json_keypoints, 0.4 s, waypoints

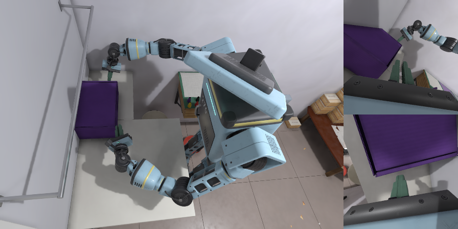R 578 -469 115, 24 20 -95, 97 -1 24, 0. L 505 -63 176, 11 -99 -11, -90 -15 41, 8. Base. Camera 419 498 1139, -18 -54 -82, -98 12 13
{"right": {"points": [549.9, -493.2, 229.3, 568.4, -469.2, 112.7, 587.8, -469.4, 117.5]}, "left": {"points": [491.6, 55.2, 189.4, 492.7, -65.4, 181.3, 517.8, -61.2, 169.9]}, "base": [0.0, 0.0, 0.000]}

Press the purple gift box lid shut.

{"right": {"points": [550.1, -493.3, 229.3, 568.6, -469.3, 112.8, 588.0, -469.5, 117.5]}, "left": {"points": [501.6, 51.9, 198.9, 514.5, -63.6, 167.0, 533.9, -57.4, 159.8]}, "base": [0.0, -0.1, 0.000]}
